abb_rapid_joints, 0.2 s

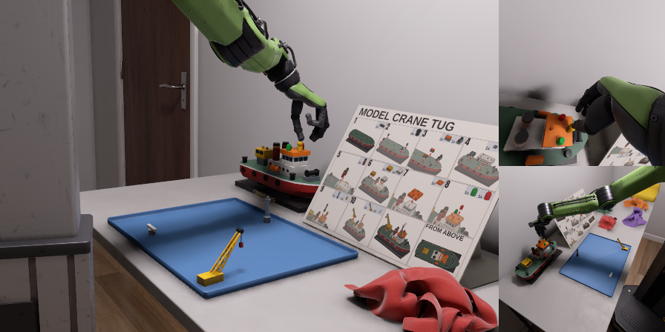R joints 30 42 49 -76 74, 472 -641 175, -1 0 -100, -9 -100 0, 15, tips 15 31 125, 23 62 125, 7 62 125, -10 40 66. Torso joints 871. Base. Camera -816 -159 397, 95 -24 -22, -24 -97 2
MoveAbsJ [29.9,41.9,48.8,-75.5,74.4], vmax, fine, tool0;
g_MoveTo 15.5;
Set_thumb [14.8,31.5,124.7];
Set_index [23.5,61.8,125.0];
Set_middle [6.5,62.1,125.3];
Set_ring [-9.9,40.4,65.6];
Set_torso [871.0];
Set_base [0.0,0.0,0.0];

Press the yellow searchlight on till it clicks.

MoveAbsJ [30.0,41.5,47.6,-74.3,74.4], vmax, fine, tool0;
g_MoveTo 16.0;
Set_thumb [15.0,31.8,124.8];
Set_index [23.5,61.7,125.0];
Set_middle [6.6,62.6,125.3];
Set_ring [-9.9,40.2,65.2];
